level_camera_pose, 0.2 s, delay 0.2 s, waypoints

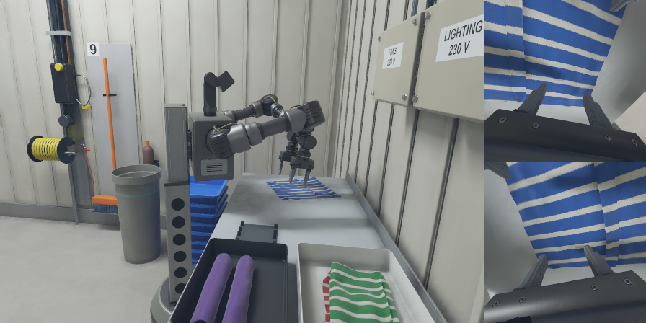R 290 488 1496, -17 99 -3, 96 17 21, 70. L 251 490 1633, -17 98 -4, -96 -18 -21, 70. Base. Camera 558, 0 25 97, 100 -1 0
R573622624483599497596517521070 L563622658483598496404482479070 B500500500

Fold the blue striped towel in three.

R585624627483598497596518521030 L576624661482598496404482479030
